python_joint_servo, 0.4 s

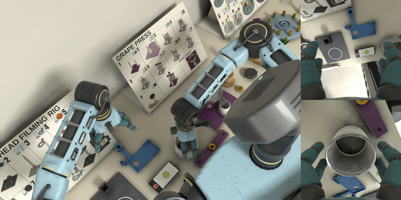R joints 100 9 -111 112 -88 68 123, 319 31 69, 0 0 -100, -93 38 0, 96, tips 18 -56 131, 19 56 131, -19 55 131, -19 -56 131. L joints 118 66 -101 118 -73 98 -38, 401 256 253, 0 0 -100, 0 -100 0, 112, tips 19 66 131, 19 -66 131, -19 -66 131, -19 66 131. Torso joints 656. Base. Camera -52 271 1014, 53 -20 -82, -51 -85 -13
right.servo_j([1.747, 0.156, -1.943, 1.955, -1.531, 1.187, 2.147])
right.gripper.move(0.096)
right.move_thumb(0.018, -0.056, 0.131)
right.move_index(0.019, 0.056, 0.131)
right.move_middle(-0.019, 0.055, 0.131)
right.move_ring(-0.019, -0.056, 0.131)
left.servo_j([2.060, 1.152, -1.756, 2.062, -1.272, 1.710, -0.659])
left.gripper.move(0.112)
left.move_thumb(0.019, 0.066, 0.131)
left.move_index(0.019, -0.066, 0.131)
left.move_middle(-0.019, -0.066, 0.131)
left.move_ring(-0.019, 0.066, 0.131)
torso.move(0.656)
base.move(0.000, 0.000, 0.000)

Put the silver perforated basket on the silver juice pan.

right.servo_j([1.737, 0.150, -1.953, 1.949, -1.545, 1.179, 2.151])
right.move_index(0.019, 0.056, 0.132)
right.move_middle(-0.019, 0.056, 0.131)
right.move_ring(-0.019, -0.057, 0.131)
